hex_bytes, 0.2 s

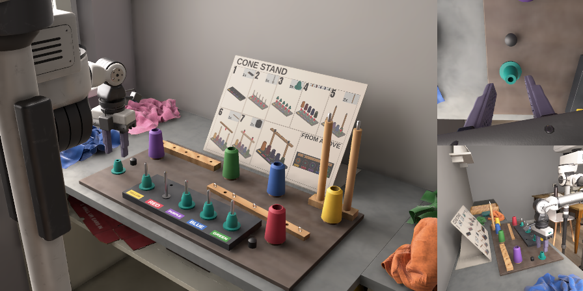R -274 610 1247, 0 100 0, 91 0 -41, 42. Base. Camera 687, 0 43 90, 100 -1 0

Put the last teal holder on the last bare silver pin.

7FF7FD88F8008008009ED800800800
